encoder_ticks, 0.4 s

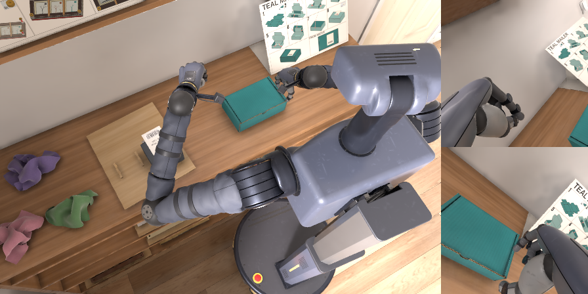R joints 50 34 -65 130 27 -100 70, 443 -79 159, 0 0 -100, 100 8 0, 35, tips 15 12 124, 15 81 125, 7 43 74, -10 40 66, -22 39 59. L joints 20 50 -7 130 56 -62 19, 509 204 291, 35 -31 -88, -82 36 -45, 0, tips 9 -47 122, 21 -47 124, 6 -44 68, -10 -41 60, -22 -40 54. Torso joints 774. Base. Camera -151 394 1171, 41 -15 -90, -37 -93 -1
2614,2433,1308,3528,2357,912,2843,35,15,12,124,15,81,125,7,43,74,-10,40,66,-22,39,59,2274,2618,1969,3529,2688,1341,2266,0,9,-47,122,21,-47,124,6,-44,68,-10,-41,60,-22,-40,54,774,0,0,2048

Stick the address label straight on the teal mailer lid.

2613,2433,1307,3527,2356,913,2843,35,15,13,124,15,82,125,7,43,74,-10,40,66,-21,39,59,2277,2650,2012,3587,2874,1185,2120,0,11,-46,123,21,-48,124,6,-44,68,-10,-41,60,-21,-40,54,775,0,0,2048
